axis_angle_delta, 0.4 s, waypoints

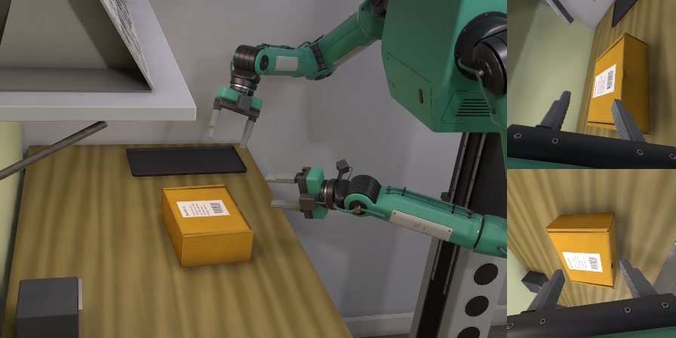R 480 -235 209, 29 37 -88, -94 -8 -34, 80. L 409 -23 168, 78 -58 -23, -30 -3 -95, 60. Base. Camera 822 1290 862, -24 -87 -42, -97 22 9

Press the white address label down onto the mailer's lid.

right position: -0.1 -0.2 0.1; rotation: -0.02 0.87 0.50 0.2
left position: 0.0 0.0 0.0
base: 0.0 0.0 0.0
